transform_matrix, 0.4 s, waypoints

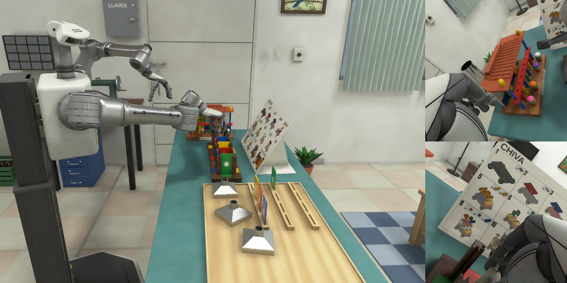R 756 99 113, 19 -7 -98, 88 -43 21, 10, tips 16 37 134, 26 65 136, 7 62 135, -12 47 60. L 512 333 265, 0 0 -100, -97 -26 0, 104, tips 9 10 133, 25 -112 135, 6 -113 135, -11 -113 131. Base. Camera 36 -1272 649, 42 84 -36, 90 -44 1
right matrix: 0.437 0.878 0.194 0.756 0.899 -0.432 -0.073 0.099 0.020 0.206 -0.978 0.113; gripper: 0.010; thumb: 0.016 0.037 0.134; index: 0.026 0.065 0.136; middle: 0.007 0.062 0.135; ring: -0.012 0.047 0.060
left matrix: 0.255 -0.967 -0.002 0.512 -0.967 -0.255 0.001 0.333 -0.002 0.002 -1.000 0.265; gripper: 0.104; thumb: 0.009 0.010 0.133; index: 0.025 -0.112 0.135; middle: 0.006 -0.113 0.135; ring: -0.011 -0.113 0.131
base: 0.000 0.000 0.000

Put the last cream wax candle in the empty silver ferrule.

right matrix: 0.438 0.877 0.197 0.756 0.899 -0.430 -0.081 0.098 0.014 0.213 -0.977 0.086; gripper: 0.000; thumb: 0.016 0.057 0.126; index: 0.024 0.051 0.130; middle: 0.007 0.056 0.133; ring: -0.011 0.046 0.060
left matrix: 0.255 -0.967 -0.002 0.512 -0.967 -0.255 0.002 0.333 -0.002 0.001 -1.000 0.265
